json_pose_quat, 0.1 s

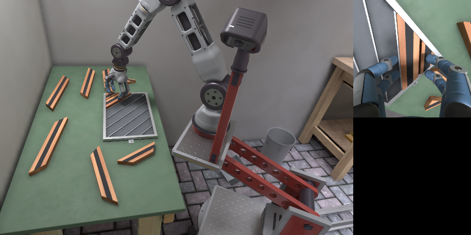R 819 -37 54, 16 -2 -99, 97 -16 17, 54, tips 18 -35 146, 18 35 146, -18 35 146, -18 -34 147. Base. Camera 169 927 767, 24 -77 -59, -92 -37 11
{"arm": {"position": [0.819, -0.037, 0.054], "rotation": [0.063, 0.758, 0.646, 0.055], "gripper": 0.054, "thumb": [0.018, -0.035, 0.146], "index": [0.018, 0.035, 0.146], "middle": [-0.018, 0.035, 0.146], "ring": [-0.018, -0.034, 0.147]}, "base": [0.000, 0.000, 0.000]}

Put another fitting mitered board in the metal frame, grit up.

{"arm": {"position": [0.843, -0.060, 0.076], "rotation": [0.054, 0.727, 0.683, 0.050], "gripper": 0.055, "thumb": [0.018, -0.036, 0.146], "index": [0.018, 0.037, 0.146], "middle": [-0.018, 0.037, 0.146], "ring": [-0.018, -0.036, 0.147]}}
